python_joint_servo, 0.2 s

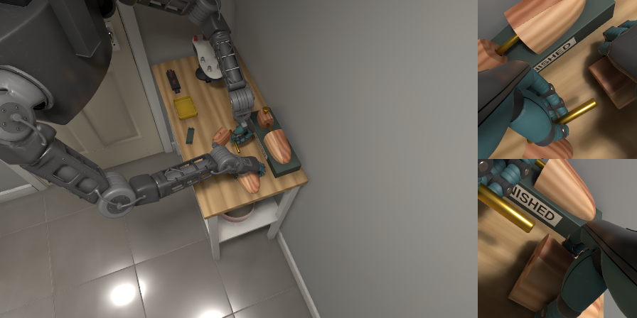R joints 23 4 -51 67 11 -43 16, 515 50 21, 1 0 -100, 84 55 0, 79, tips 15 0 124, 21 94 125, 4 93 126, -13 91 122. L joints 53 39 -88 92 55 -71 92, 447 146 88, -46 -28 -84, -71 -46 54, 7, tips 15 -34 124, 23 -55 125, 6 -56 125, -10 -43 56. Torso joints 630. Base. Camera 558 -513 1108, -7 49 -87, 98 21 4
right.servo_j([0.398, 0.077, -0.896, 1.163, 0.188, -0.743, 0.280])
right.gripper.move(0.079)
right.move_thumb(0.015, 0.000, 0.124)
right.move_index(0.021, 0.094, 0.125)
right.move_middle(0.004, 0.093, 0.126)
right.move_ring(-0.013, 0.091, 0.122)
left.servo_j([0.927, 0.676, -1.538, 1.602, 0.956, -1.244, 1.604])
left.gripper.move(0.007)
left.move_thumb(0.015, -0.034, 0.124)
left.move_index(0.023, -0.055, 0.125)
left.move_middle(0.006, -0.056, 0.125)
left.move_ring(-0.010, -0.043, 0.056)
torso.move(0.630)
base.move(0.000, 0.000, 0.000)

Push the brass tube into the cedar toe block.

right.servo_j([0.397, 0.077, -0.896, 1.165, 0.189, -0.744, 0.280])
right.gripper.move(0.064)
right.move_thumb(0.016, 0.032, 0.122)
right.move_index(0.020, 0.075, 0.126)
right.move_middle(0.004, 0.084, 0.126)
right.move_ring(-0.012, 0.087, 0.122)
left.servo_j([0.902, 0.619, -1.536, 1.468, 0.986, -1.185, 1.562])
left.gripper.move(0.000)
left.move_thumb(0.016, -0.048, 0.120)
left.move_index(0.022, -0.048, 0.123)
left.move_middle(0.005, -0.049, 0.122)
left.move_ring(-0.010, -0.042, 0.056)
